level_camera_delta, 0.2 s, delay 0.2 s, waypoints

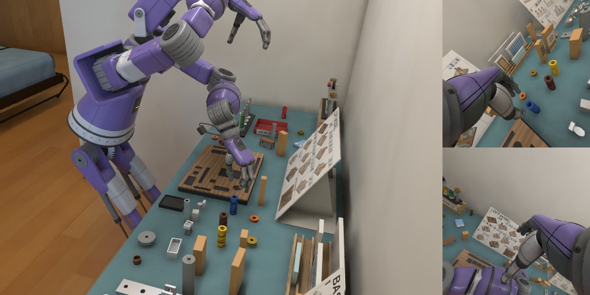R 99 248 1188, 0 100 0, 96 0 -27, 96, tips 15 -12 123, 21 106 124, 4 106 125, -13 107 122. L 85 631 961, 0 100 0, -70 -1 71, 36, tips 15 -21 125, 24 -72 125, 6 -73 126, -10 -40 66. Base. Camera 1552, 3 47 88, 100 -6 0

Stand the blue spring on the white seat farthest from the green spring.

R500500500500500500500 L499515496500500500499t500499499i499501500r500500500 B500500500
